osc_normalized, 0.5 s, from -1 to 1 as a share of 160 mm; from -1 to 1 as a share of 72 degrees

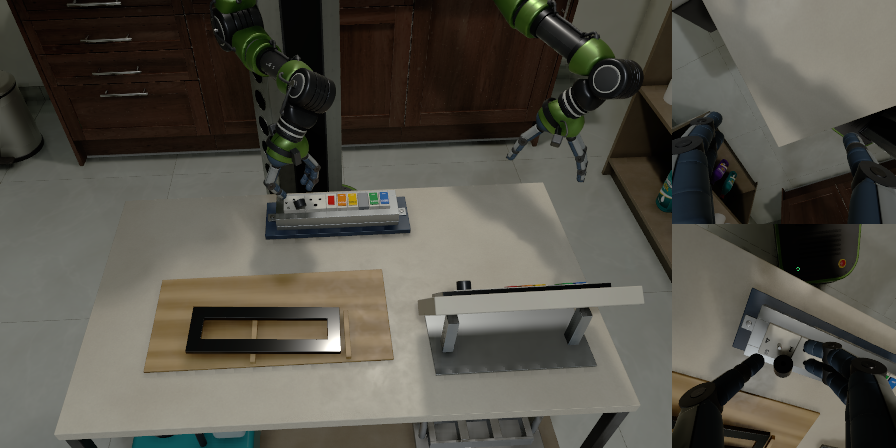R 364 -287 907, 0 7 -100, 3 100 7, 43, tips 0 -30 145, 12 30 146, -12 30 146. L 657 171 958, 0 0 -100, -86 -51 0, 126, tips 0 75 145, 12 -74 147, -12 -74 147. Base. Camera 1206 -717 1762, -59 37 -72, 55 83 -2

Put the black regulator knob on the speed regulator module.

[0.002, 0.169, -0.054, 0.032, 0.002, 0.001, 0.24, 0.000, 0.002, 0.007, 0.000, 0.000, 0.000, 0.000, 0.000, 0.000, 0.000, 0.000, 0.000, 0.000, 0.000, 0.000, -1.00, 0.000, 0.000, 0.000, 0.000, 0.000, 0.000, 0.000, 0.000, 0.000, 0.000, 0.000, 0.000]
